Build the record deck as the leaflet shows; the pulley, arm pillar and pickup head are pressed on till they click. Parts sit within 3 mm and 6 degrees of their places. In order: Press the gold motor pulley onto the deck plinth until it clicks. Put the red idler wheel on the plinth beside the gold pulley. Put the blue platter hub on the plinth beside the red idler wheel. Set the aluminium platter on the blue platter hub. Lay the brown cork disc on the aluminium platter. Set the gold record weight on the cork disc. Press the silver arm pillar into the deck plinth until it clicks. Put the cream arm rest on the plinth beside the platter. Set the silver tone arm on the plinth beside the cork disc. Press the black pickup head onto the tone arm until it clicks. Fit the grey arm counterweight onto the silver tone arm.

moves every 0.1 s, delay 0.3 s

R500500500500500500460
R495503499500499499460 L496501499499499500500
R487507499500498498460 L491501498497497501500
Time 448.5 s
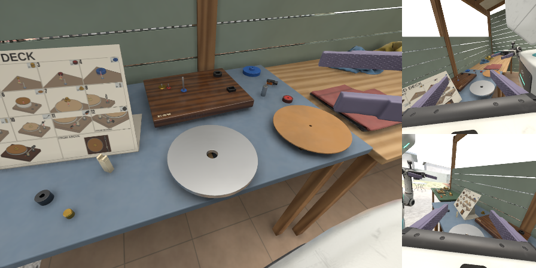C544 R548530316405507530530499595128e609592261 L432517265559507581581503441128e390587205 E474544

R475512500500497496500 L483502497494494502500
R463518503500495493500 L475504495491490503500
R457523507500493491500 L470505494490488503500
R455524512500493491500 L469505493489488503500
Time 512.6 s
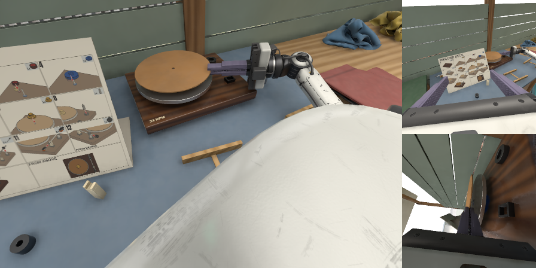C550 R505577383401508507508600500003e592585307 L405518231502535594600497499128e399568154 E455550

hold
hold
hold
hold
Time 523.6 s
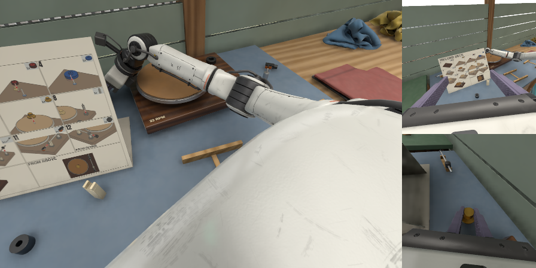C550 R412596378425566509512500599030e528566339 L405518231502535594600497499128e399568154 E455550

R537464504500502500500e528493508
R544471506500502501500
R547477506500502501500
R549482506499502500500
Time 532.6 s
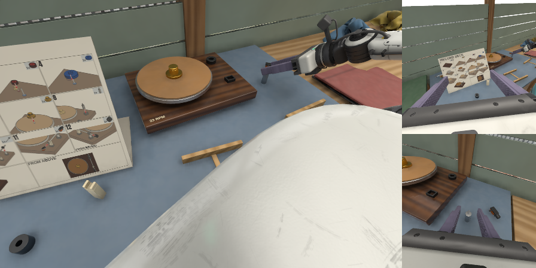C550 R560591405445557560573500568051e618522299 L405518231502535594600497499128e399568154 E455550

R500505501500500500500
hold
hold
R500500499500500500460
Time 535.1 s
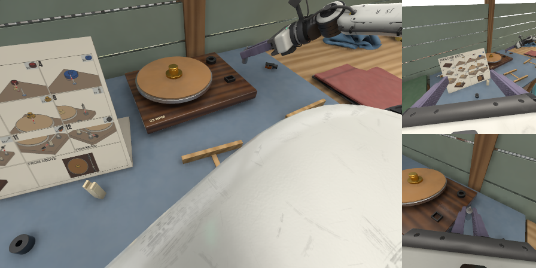C550 R533579415434557548558500581019e607524318 L405518231502535594600497499128e399568154 E455550

R465498513501492500500
R472500510500494500500
R483504506
R493507502
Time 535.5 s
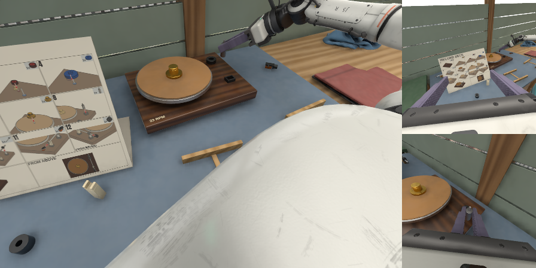C550 R514577422427558538546499589019e596535330 L405518231502535594600497499128e399568154 E455550

R499505500501500500500
hold
hold
hold
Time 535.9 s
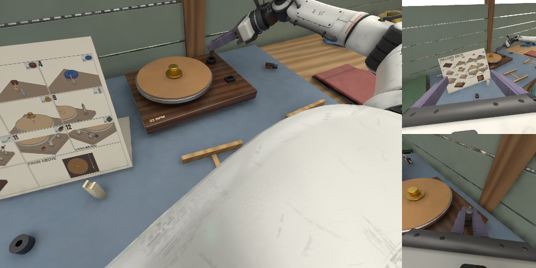C550 R508579424426558535542499591019e592539333 L405518231502535594600497499128e399568154 E455550

hold
R500503500499500501500
R499506499
R499507499
R500507500
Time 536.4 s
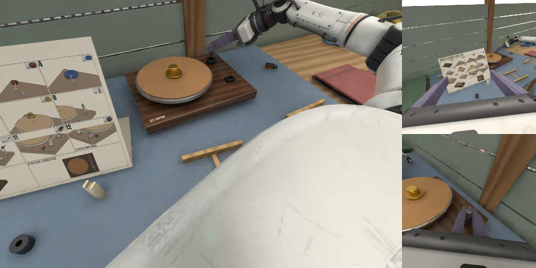C550 R508580424426557535542500591019e592539333 L405518231502535594600497499128e399568154 E455550

R500507500
R500508500
R500508500
R500509500
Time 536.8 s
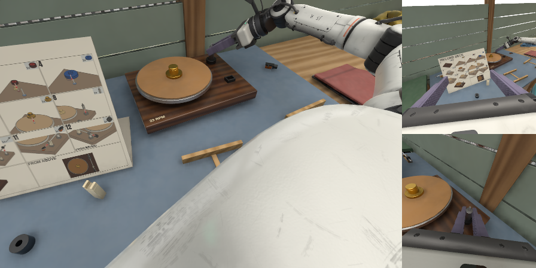C550 R508583424426557534542500591019e592539333 L405518231502535594600497499128e399568154 E455550

hold
hold
hold
R500508499499499499500
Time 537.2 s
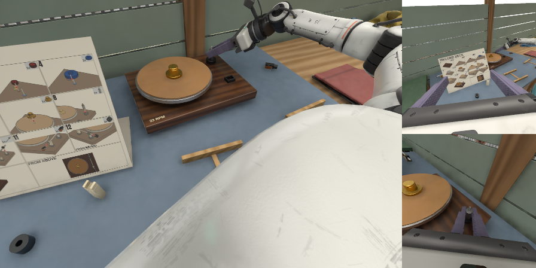C550 R508585424425556535542500591019e592540334 L405518231502535594600497499128e399568154 E455550

R500511499498499498500
R501513498498499497500
R501516498
R501519497498499496500
R501521497497499495500
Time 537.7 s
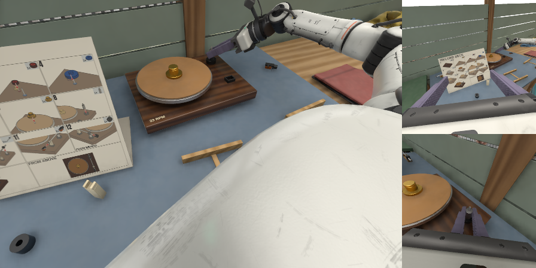C550 R508585424425557534542500591019e591540334 L405518231502535594600497499128e399568154 E455550

R501523497496499495500
R502526496
hold
hold
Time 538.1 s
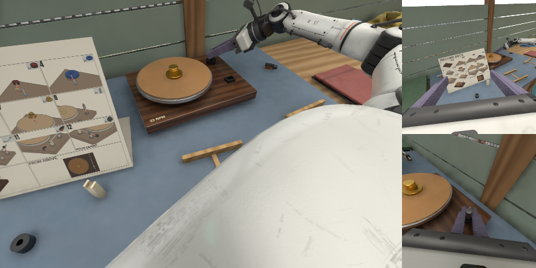C550 R508585424425557534542500591019e591541335 L405518231502535594600497499128e399568155 E455550

R502526496496498495500
hold
hold
R502521497497499496500
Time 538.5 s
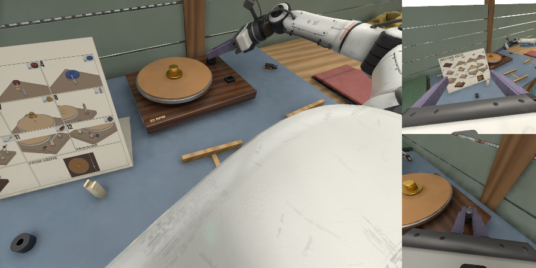C550 R508585425425557534541500591019e591541335 L405518231502535594600497499128e399568155 E455550

R501517497
R501512498498500497500
R501507499498500498500
R501502499499500499500
R500498500
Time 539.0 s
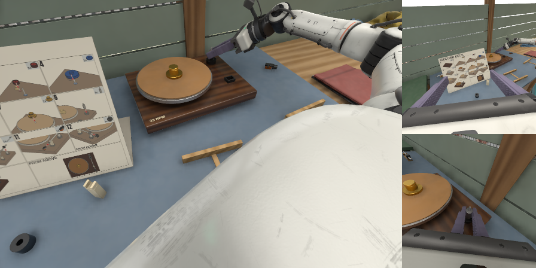C550 R508585424425557534541500591019e591540334 L405518231502535594600497499128e399568154 E455550

R500497500499500500500
hold
hold
R500499500500501500515
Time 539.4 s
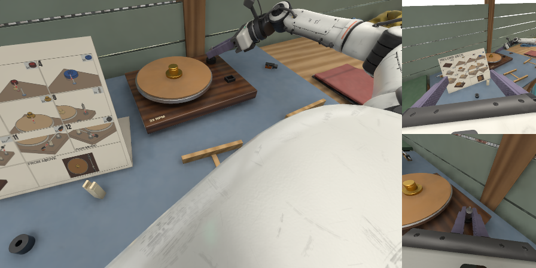C550 R508585424425557534542500591019e592540333 L405518231502535594600497499128e399568154 E455550

R500500500
hold
R500501500
hold
hold
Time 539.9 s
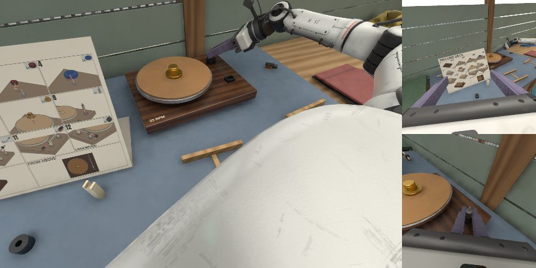C550 R508585424426557534542500591019e592540333 L405518231502535594600497499128e399568154 E455550

hold
hold
hold
R502492499 L503506507499501500460
R503482498 L507514515498502500460
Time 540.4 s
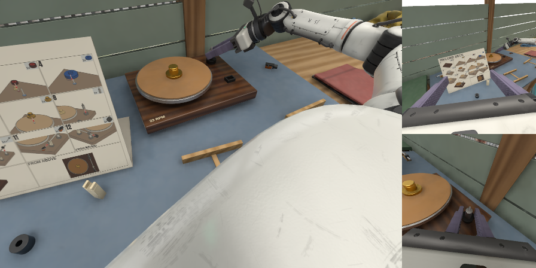C550 R508585424426557535542500591034e592540333 L405518231502535594600497499128e399568154 E455550

R504471492500499500500 L508523526496503501460
R504466484 L508529535494503502500
R503468472500498500500 L505531542493504502460
R501473463 L503530545493504501460
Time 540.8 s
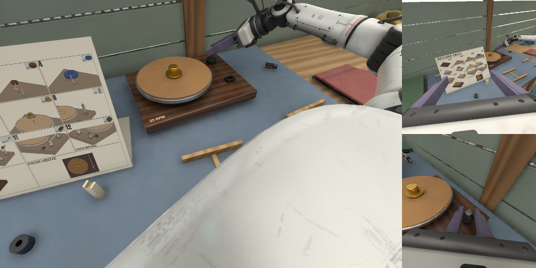C550 R509578422426557534542500591034e594537332 L407524237504538592600497497120e400570155 E455550

R500480464499498499500 L504531545494504501472
R500486470499497499500e514488485 L508532544495504502500e491494512
R500491479e509494489 L512532544496503501500e490499522
R500494487 L516533542496503501500e491504529
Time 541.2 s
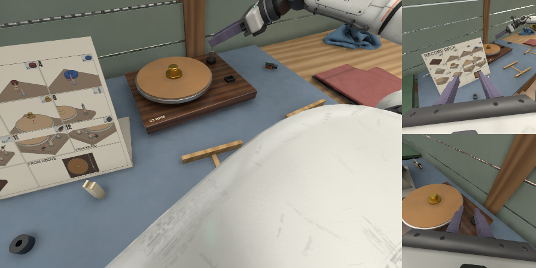C550 R510566408425558533540500592034e602528324 L409537257509548587600499491052e398566155 E455550

L520535539495503501500e493509534
R500499498 L523535536495503501500e497513537
L527536533495503501500
L530537529496503501500
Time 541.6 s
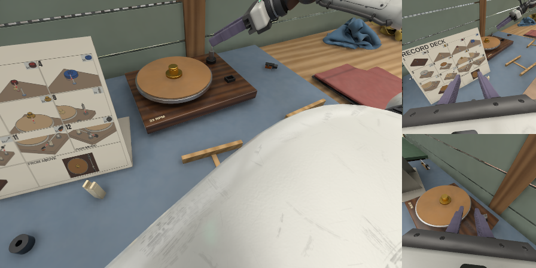C550 R510562402425558531539500592034e606526321 L416552275513555583599499485052e394567167 E455550

L532537524496503502500
L533536520495503501500
L530532514495502501500
L525528508496502501500
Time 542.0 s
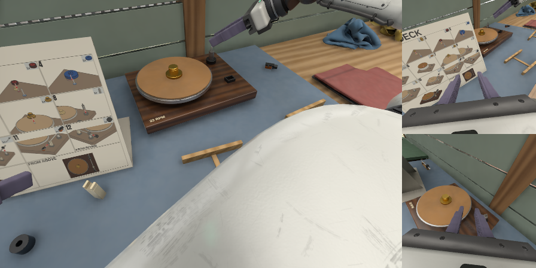C550 R510563402425558531538500592034e606526320 L429569288515561578598500481052e395575182 E455550

L518520502
L511513499499501500500
L505506499
hold
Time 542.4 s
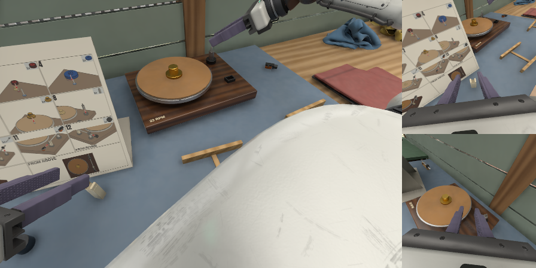C550 R510563402425558531538500592034e605526320 L440581292517565574597500478052e399581189 E455550

hold
hold
L500509500500499500500
L500519502
L501526504500499500500
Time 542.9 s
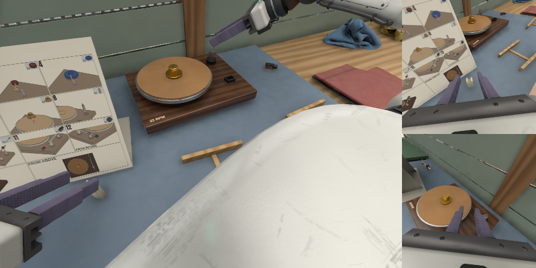C550 R510563402425558531538500592034e605526320 L442582292517566573597500477052e400581189 E455550

L501528506
L501523505
L501515503
L500507501
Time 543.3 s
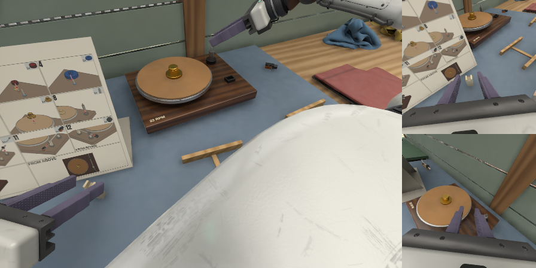C550 R510563402425558531538500592034e606526320 L442591293516566574598500478052e403586185 E455550

hold
L500500500
L500500500500500500460
L500500500500500500460
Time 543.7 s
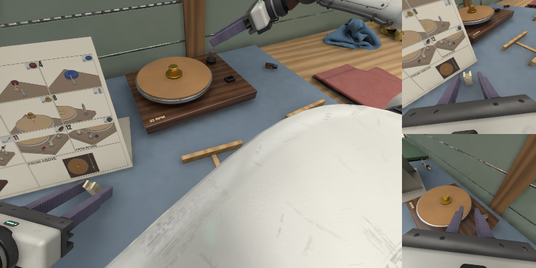C550 R510563402425558531538500592034e605526320 L442597294516566574598500478052e405587183 E455550

L500500500500500500460
L500500500500500500460
hold
hold
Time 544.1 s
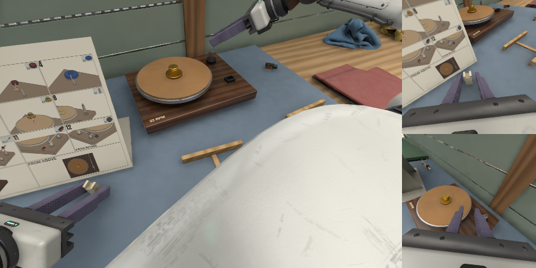C550 R510563402425558531538500592034e606526320 L442597294516566574598500478021e405587183 E455550

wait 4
L501492501
L503482504500498500500
L507471509500496500500
L511463513500494500500
L513458516500492500500
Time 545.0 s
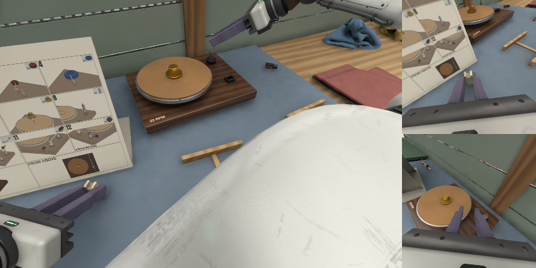C550 R510563402425558531538500592034e606526320 L442594294516566574598500479021e404587186 E455550

L514456518500492500500
L515457518500492500500
L514459516500492500500e499461553
L512465514500493500500e492452539
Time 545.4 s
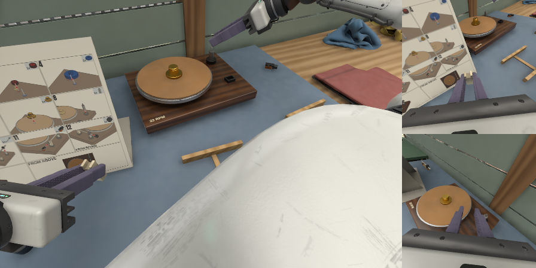C550 R510563402425558531538500592034e606526320 L447578300509565575599500489021e405581210 E455550

L509472511500495500500e492454526
L507480507500497500500e495467516
L505487505500498500500e498479510
L502494503e498489504
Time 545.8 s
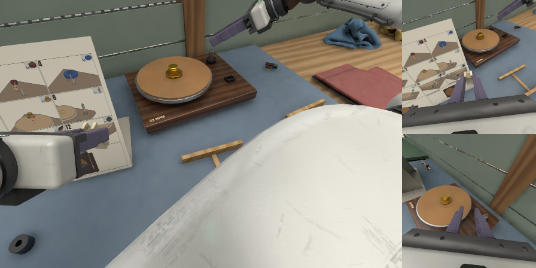C550 R510563402425558531538500592034e605526320 L453561307500566575600500500021e403563229 E455550

Le499498500
hold
hold
hold
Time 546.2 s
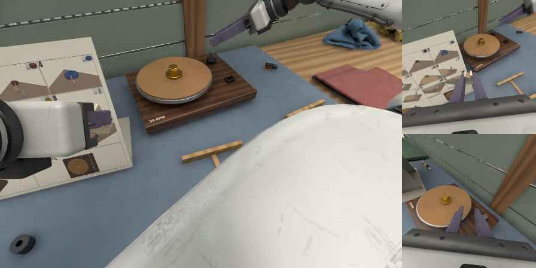C550 R510563402425558531538500592034e605526320 L455556309497566575600500503021e402557231 E455550

B500500495
B500500487
B500500478
R501500500 B500500469
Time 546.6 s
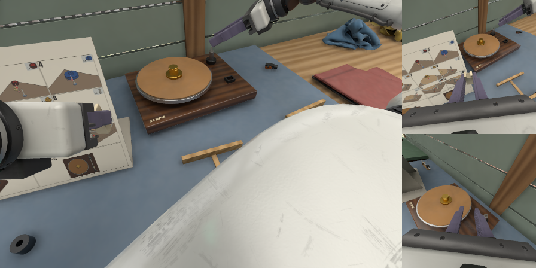C550 R510563402425558531538500592034e606526320 L455556309498566575600500503021e403557232 E455550

B500500460
R501500500 B500500452
R501500500 B500500445
L501500500 B500500438
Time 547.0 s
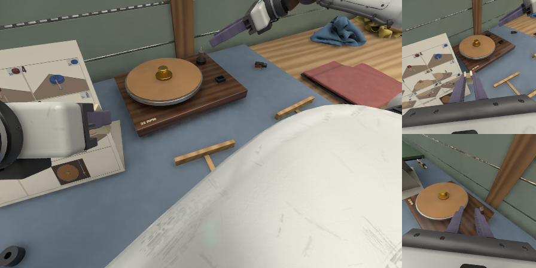C550 R510563402425558531538500592034e607526319 L455556309498566575600500503021e403557233 E455550

R501500500 B500500432
B500500428
B500500425
R500500500 L500499500 B500500422
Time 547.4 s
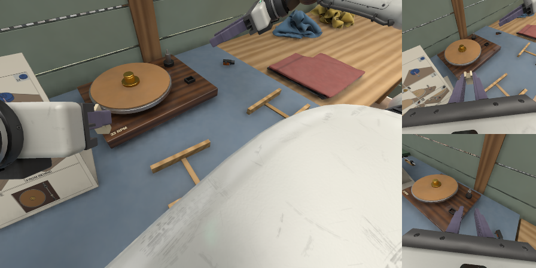C550 R510563402425558531538500592034e609525318 L455556309498566575600500503021e403557234 E455550

B500500420
B500500420
B500500421
R500500500 L500500500 B500500422
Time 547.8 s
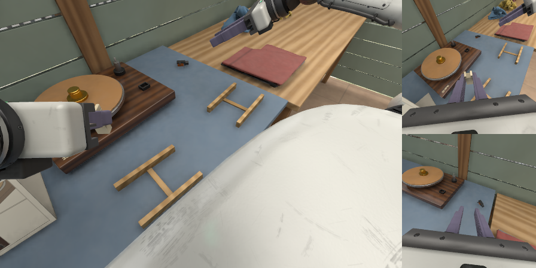C550 R511563402425558531538500592034e609525317 L455556309498566575600500503021e403557235 E455550

B500500425
B500500429
B500500434
B500500439
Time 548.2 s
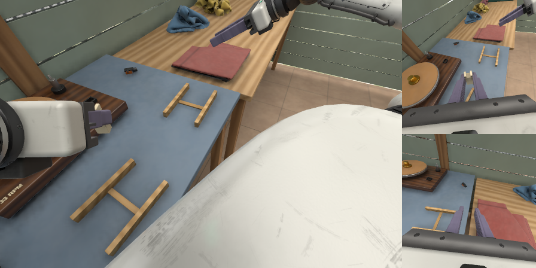C550 R511563402425558531538500592034e609525317 L455556309497566575600500503021e403557235 E455550

R499500500 B500500446
B500500454
B500500462
R499500500 B500500470
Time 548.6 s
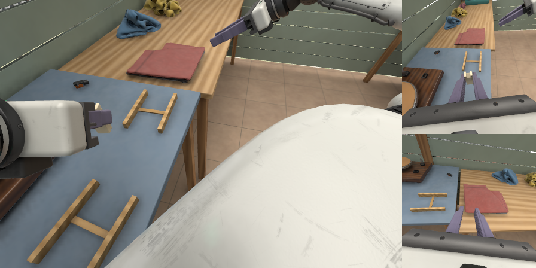C550 R511563402425558531538500592034e608525318 L455556309497566575600500503021e403557234 E455550

B500500478
R499500500 L499500499 B500500488
R498500500
hold
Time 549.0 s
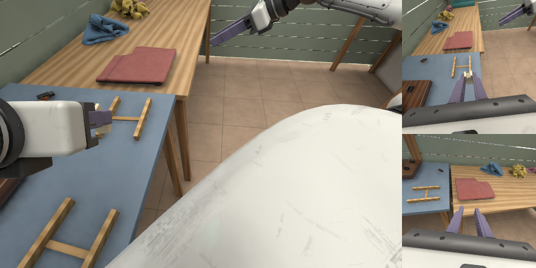C550 R510563402425558531538500592034e606526320 L455556309497566575600500503021e403557232 E455550

hold
L500500500
hold
hold
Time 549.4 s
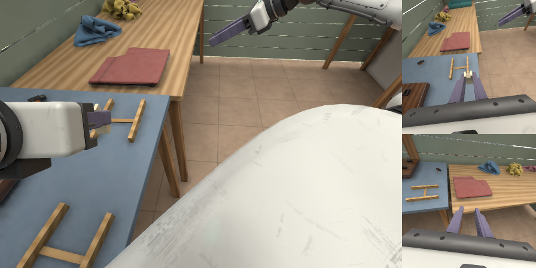C550 R510563402425558531538500592034e605526321 L455556309498566575600500503021e403557231 E455550

R500500500 E504500
E520500
E548500
E580500
E610500
E633500
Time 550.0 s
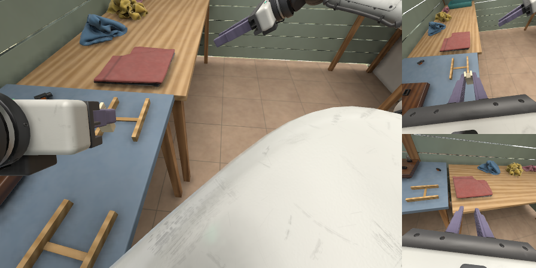C550 R523563401428558537545500589034e612526312 L461556312503566575600500495021e403557239 E459550

E649500
E654500
E650500
E636500
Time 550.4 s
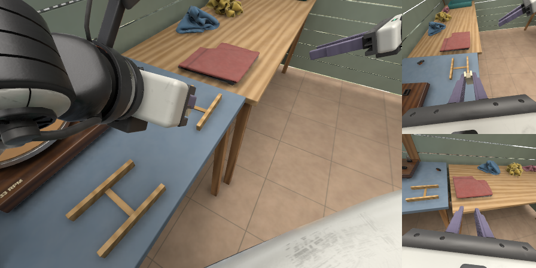C550 R605563366456558568584500554034e637526244 L507556321541566563584500445021e420557287 E490550

E613500
E583500
E549500
hold
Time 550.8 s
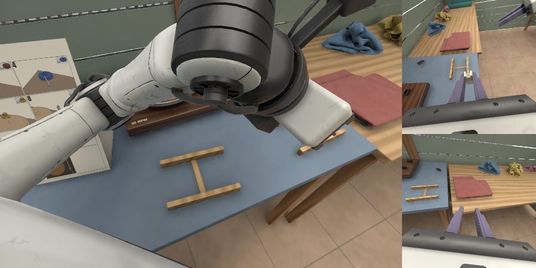C550 R663563280504558581600500495034e619526163 L557556301570566528537500407021e467557323 E525550

hold
hold
hold
hold
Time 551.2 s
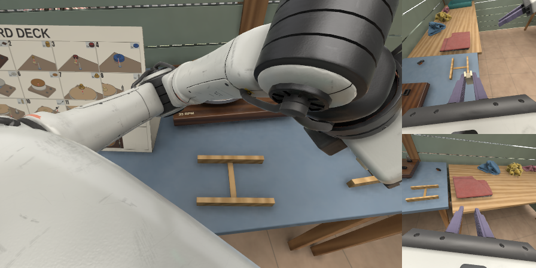C550 R669563252517558579598500479034e606526144 L568556290574566516521500402021e482557328 E535550

hold
L500501506500497500500e497497503
L499503513500494500500e493494506
L499505523500489500500e489487510
L499507531500485500500e487481512
L498508535500484500500e488483510
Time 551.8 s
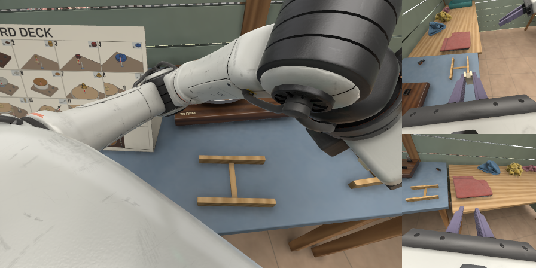C550 R669563252517558579598500478034e606526144 L568557292573566518523500403021e481556329 E535550

L497509537500483500500e491484507
L497508537500482500500e493485506
L497508537500482500500e493481506
L497509537500483500500e494478505
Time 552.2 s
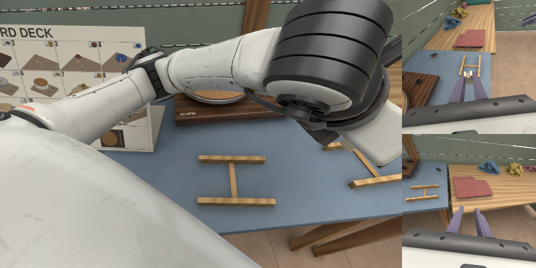C550 R669563252517558579598500478034e606526144 L567560305568566533544500410021e476548333 E535550

L497508537500483500500e497482503
L496508536500483500500e498485502
L496508536500482500500e502486500
L496509536500482500500e503484500
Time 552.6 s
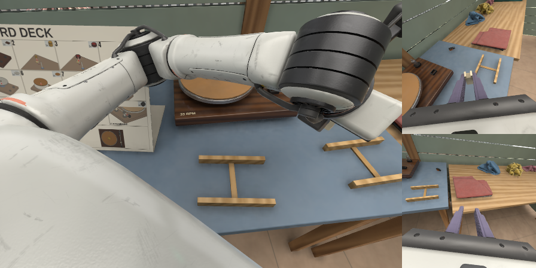C550 R669563252517558579598500478034e606526144 L566564322556566550566500425021e474540335 E535550

L496509536500483500500e504487499
L496508535500483500500e506492498
L496508535500483500500e507489497
L496508535500483500500e510494496
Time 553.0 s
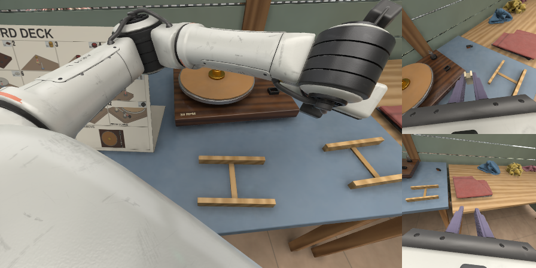C550 R669563252517558579598500478034e606526144 L564567338541566564584500446021e475534335 E535550

L496508534500482500500e511493495
L495509534500482500500e513492494
L495508534501483500500e512496494
L496508533500484499500
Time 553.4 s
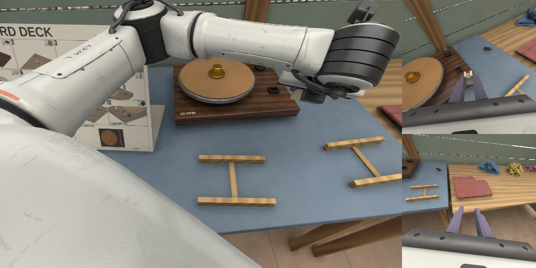C550 R669563252517558579598500478034e606526144 L562571354522566572595500470021e479531333 E535550

L496509531500484499500
L497509527500486500500
L498510521501489500500
L498510512501494500500
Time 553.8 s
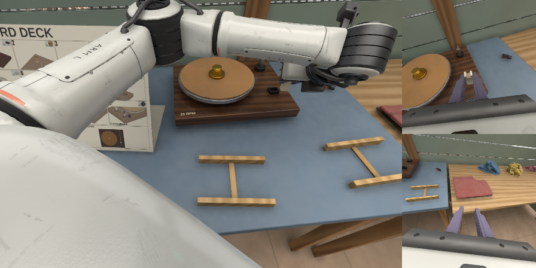C550 R669563252517558579598500478034e606526144 L560575369503566575600500497021e485531330 E535550

L499510505500498500500
L500506502
L500502500500500500500
hold
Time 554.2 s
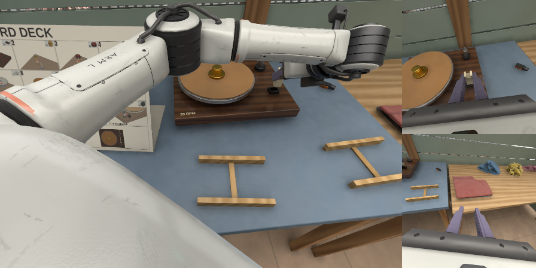C550 R669563252517558579598500478034e606526144 L559579376492566575599500511021e490533328 E535550

L500500500
hold
hold
L499501500496500502500
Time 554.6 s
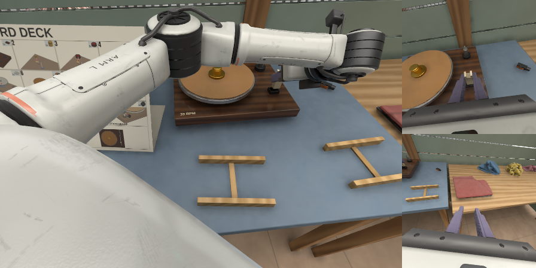C550 R669563252517558579598500478034e606526144 L559581377492566575599500511021e490533328 E535550

L499503501493499504500
L499503502493499505500
L499503501494500504500
L499503500496500502500
L500504501498500501500
